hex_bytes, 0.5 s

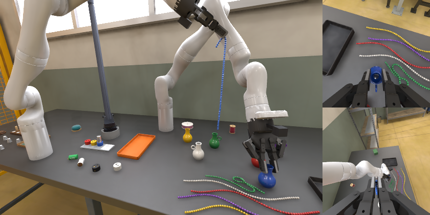R 181 -90 506, 75 65 -14, -32 18 -93, 5. L 325 324 414, 0 87 -50, -100 0 -1, 24. Camera 397, -1 28 96, 100 5 0

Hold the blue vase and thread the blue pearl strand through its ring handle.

800800800800800800FFF8E080366C800800800FFF
